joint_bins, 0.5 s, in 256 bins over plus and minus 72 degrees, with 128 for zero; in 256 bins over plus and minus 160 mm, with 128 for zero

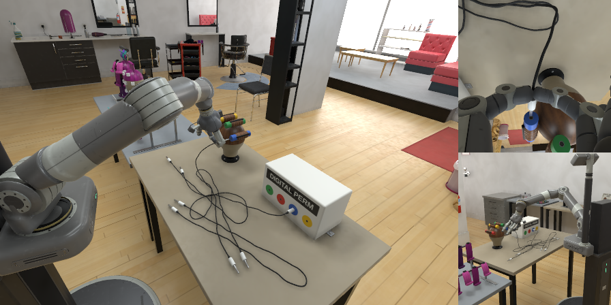R joints 18 56 73 93 -88 71 -52, 655 307 176, 28 15 -95, -21 97 9, 0, tips 0 -14 158, 30 115 165, 0 8 160, -30 114 165. Torso joints 710. Camera 346 -621 724, 32 79 -52, 93 -36 3

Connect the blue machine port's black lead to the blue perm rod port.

126 129 126 123 128 129 125 0 128 128 128 128 127 129 128 128 128 128 128 128 128
